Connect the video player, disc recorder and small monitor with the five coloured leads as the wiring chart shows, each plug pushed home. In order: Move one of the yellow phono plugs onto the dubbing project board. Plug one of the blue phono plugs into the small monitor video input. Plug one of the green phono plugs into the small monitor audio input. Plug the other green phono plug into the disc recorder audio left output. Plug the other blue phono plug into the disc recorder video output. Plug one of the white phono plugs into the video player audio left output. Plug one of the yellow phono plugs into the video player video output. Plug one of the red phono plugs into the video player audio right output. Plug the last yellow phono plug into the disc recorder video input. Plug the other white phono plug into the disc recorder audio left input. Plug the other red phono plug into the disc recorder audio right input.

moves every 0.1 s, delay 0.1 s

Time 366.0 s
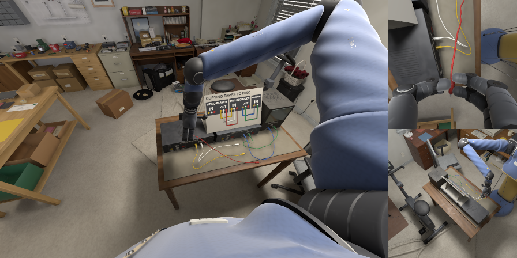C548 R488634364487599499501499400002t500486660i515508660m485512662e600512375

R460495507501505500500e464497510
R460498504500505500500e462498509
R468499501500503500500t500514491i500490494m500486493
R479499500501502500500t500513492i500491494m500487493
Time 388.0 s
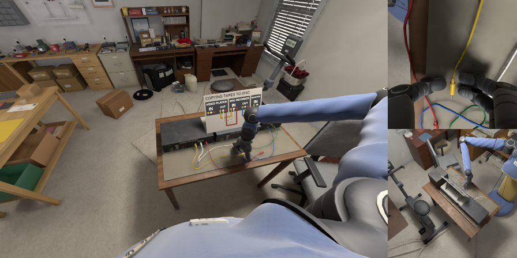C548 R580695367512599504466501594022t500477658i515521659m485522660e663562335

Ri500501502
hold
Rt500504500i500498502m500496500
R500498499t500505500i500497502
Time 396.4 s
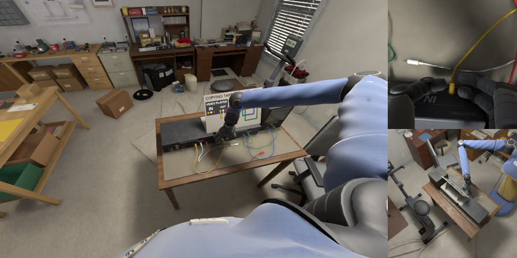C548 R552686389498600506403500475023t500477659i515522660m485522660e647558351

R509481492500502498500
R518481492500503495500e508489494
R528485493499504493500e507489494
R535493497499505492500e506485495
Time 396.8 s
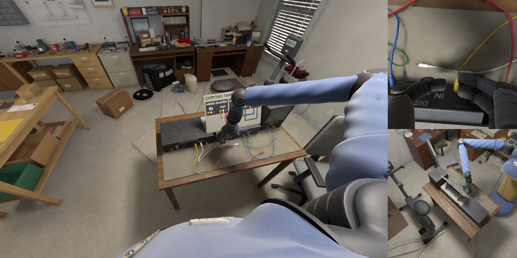C548 R557679387502600507403503478022t500477659i515522660m485521660e650555349

R539501500499506491500
R537507502498506491500e502493500
R532511502498505492500e500499501
R521509503499503494500e499502502
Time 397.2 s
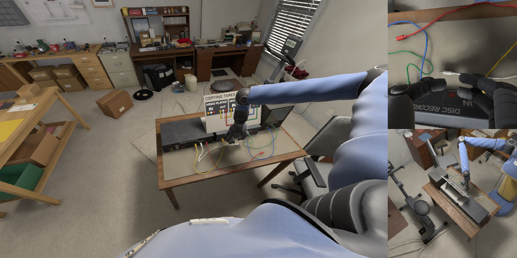C548 R574679387514599504402514486022t500477659i515522660m485521660e652550347

R512507501500502496500
R505503500
hold
R499498499500500499500
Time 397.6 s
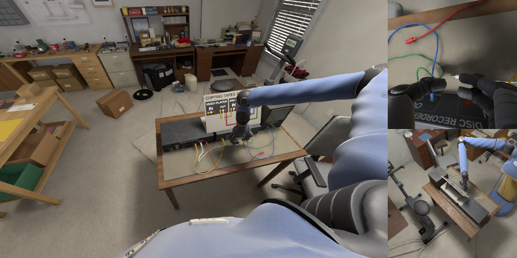C548 R580683388520598503403520489022t500477659i515522660m485521660e652550347

hold
R500500499500500499500
R501505499501500497500
R502510500501500494500
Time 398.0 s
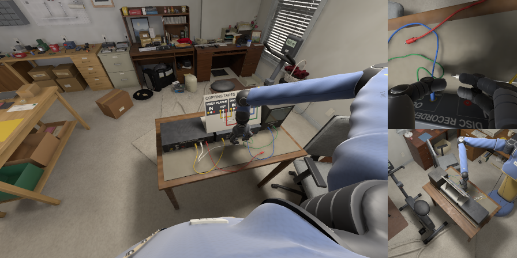C548 R581683388521598502403521489022t500477659i515522660m485521660e651550348

R502516501501500493500
R501519501501500493500e473495523
R501516498500500495500
R500509498
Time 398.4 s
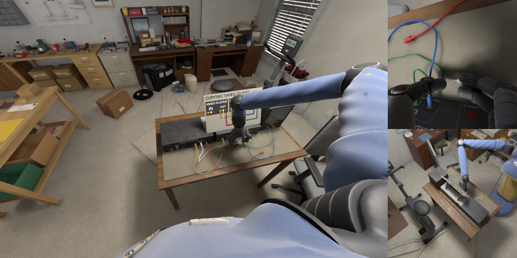C548 R582691388530595503405530489022t500477659i515522660m485521660e642551356

R501505490
R502501485
R502501479m500501501
R502500477m500502501
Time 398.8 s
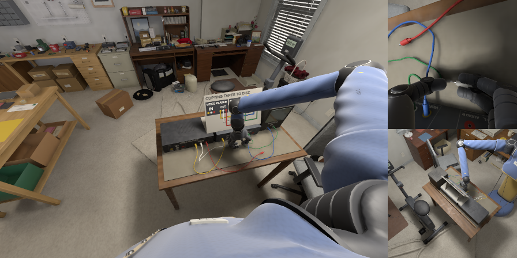C548 R582693386531595503406531490021t500477659i515521660m485520659e642552356

R501499480
R501497486
R500489492m500502501
R499481497500501500500
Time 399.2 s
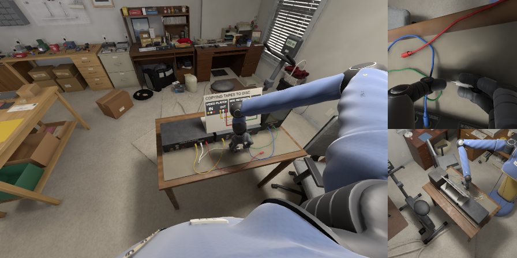C548 R583693378531595503406531490022t500477659i515521660m485521660e644553354

R497479499500506501500m500500501e506490496
R497482499501512502500m500499500e506490496
R495489500502520503500
R494494500503526505500
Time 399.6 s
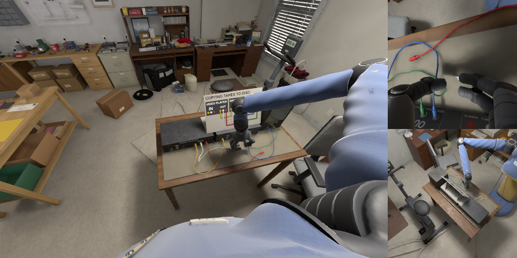C548 R583685378529596502404529499022t500477659i515522660m485522661e647548352

R495497499503528505500
R495497499504527505500
R494497499505527505500e511501489
R494497498505528504500
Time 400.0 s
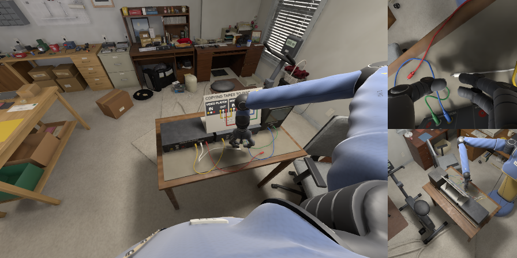C548 R580684378521598496411521539022t500477659i515522660m485522661e651550348

R494496497505528503500
R494497497506527503500
R494498498506527502500
R494498499506528502500e507502493
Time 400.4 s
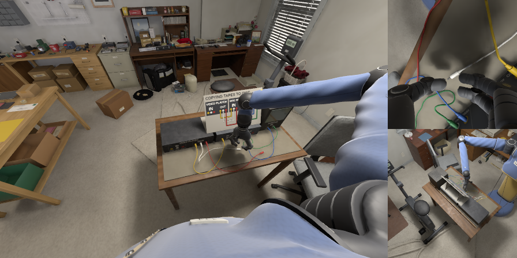C548 R578683377514599497435512575022t500477659i515522660m485522661e655551345

R493497500507527501500e504501496
R493497499507525500500e502503498
R494498499505520500500e502502499
R496498500503514500500
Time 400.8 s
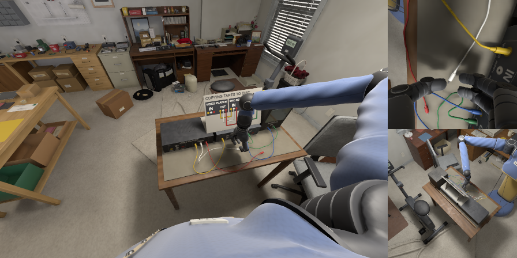C548 R575683377512599501471503596022t500477659i515522660m485522661e656551344

R498498499502507500500
hold
hold
hold
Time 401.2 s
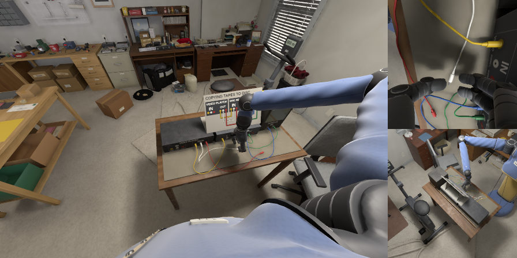C548 R574683377512599502484500599022t500477659i515522660m485522661e656551344

hold
R499505499500506499500
R500511500500512499500
R501517500500515500500
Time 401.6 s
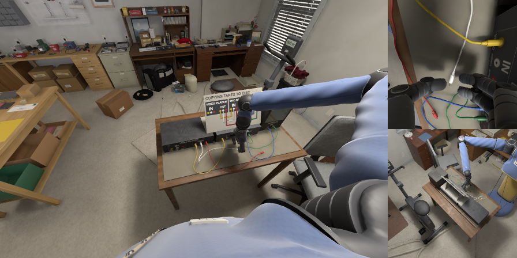C548 R574685378513599501490500599022t500477659i515522660m485522661e655552344

R501520499500515500500
R500517499500510500500
R500513499
R499508499
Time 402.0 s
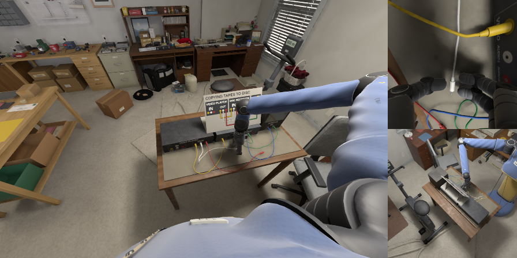C548 R575693378513599498508501600022t500477659i515522660m485522661e653556346

R499505499
R499502499
hold
Ri500501502
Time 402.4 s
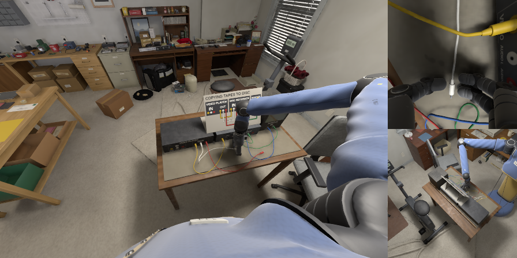C548 R575695378513599499508500600022t500477659i515521658m485522661e653558346

hold
Rt500504500i500498502m500495499
R500499498t500505500i500497502
R500497498m500495500e499497501
R500497498t500504500i500496501m500495500
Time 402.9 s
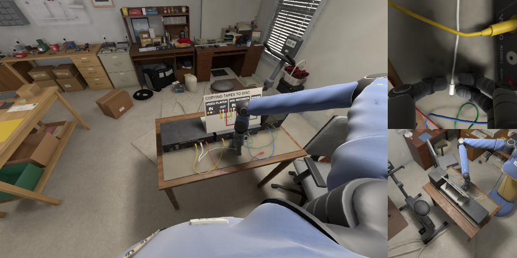C548 R575695378512599499508500600015t500481659i515519659m485518660e653558346

Rt500503500i500495500m500495500
Rt500503500i500495500m500495500
Rt500504500i500495500m500495500
Rt500504500i500495500m500500501
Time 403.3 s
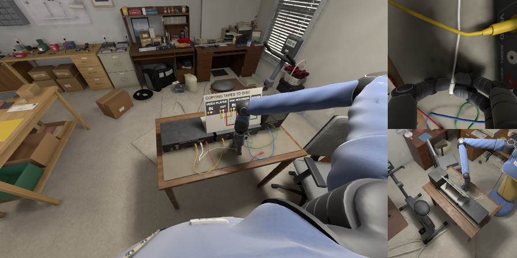C548 R575694378513599499508500600006t500484659i515514660m485512660e653557346

Rt500499500i500495500m500501500
Ri500495500
Ri500494499
Ri500494499
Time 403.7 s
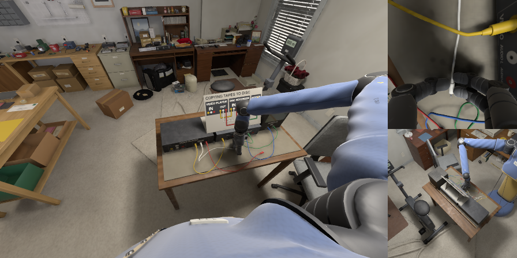C548 R575694378513599499507500600005t500484659i515509661m485513660e653557346

Ri500494500
Rt500503499i500499499m500498499
Rt500505498i500498498m500496498
hold
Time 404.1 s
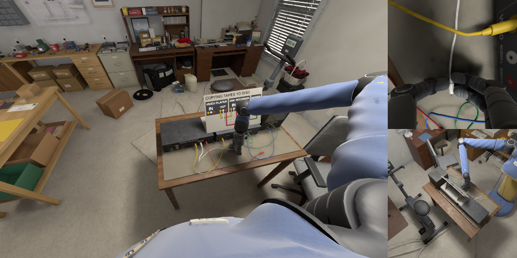C548 R575694378513599499507500600004t500484659i515507661m485513660e653557346

R499498499
R499496499t500504498
R499493499500499500500
R500490499500497500500
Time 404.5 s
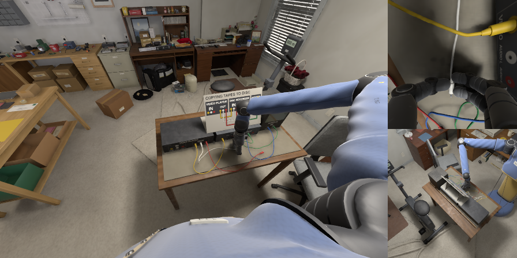C548 R575693378513599499507500600003t500485659i515507661m485512660e653556346

R500488499501492500500t500505497m500496498
R499487498501485500500i500496497
R499486498501479500500
R499487498501475501500t500506497i500495497m500495498e510493490
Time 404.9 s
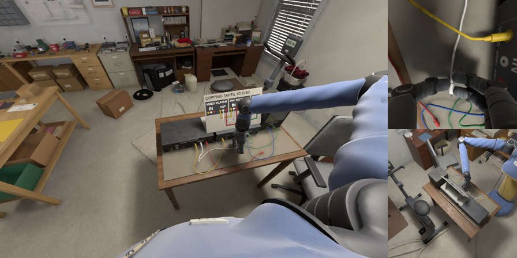C548 R575688378512599502490499599003t500485659i515507660m485512660e654555345

R497487496502474501500e510493489
R495487494502473501500t500507496i500494497m500494497e510496488
R491489490501473501500e511499489
R488490488501473502500t500508495i500493496m500493496e511499488
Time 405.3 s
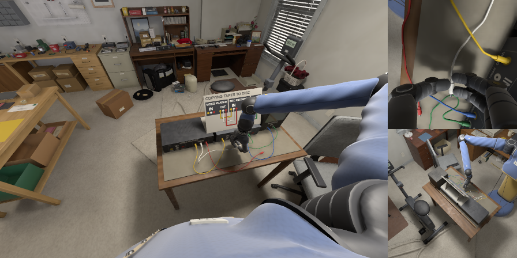C548 R573684376509599509451497587002t500485659i515507660m485512660e658552341

R488491490502473502500e511499487
R489494492502473502500e511498488
R491498497501473502500t500510495i500492496m500492496
R493501504500473502500
